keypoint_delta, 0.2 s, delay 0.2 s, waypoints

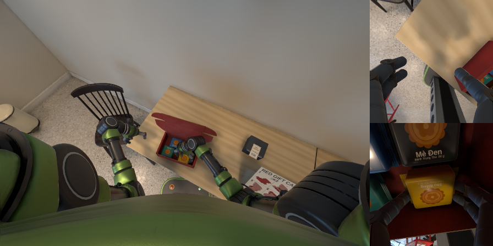R -5 943 218, 1 98 -21, 95 -7 -31, 66, tips 0 -41 145, 12 42 147, -12 42 146. L -296 840 307, 0 100 0, 98 0 20, 78, tips 0 48 145, 12 -48 147, -12 -47 147. Base. Camera 1783, 0 90 45, 100 0 0

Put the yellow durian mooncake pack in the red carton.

R500501500504499498495500501t500499500i500501500m500501500 L501500500482501496514500503t500495500i500512500m500511500 B500500500
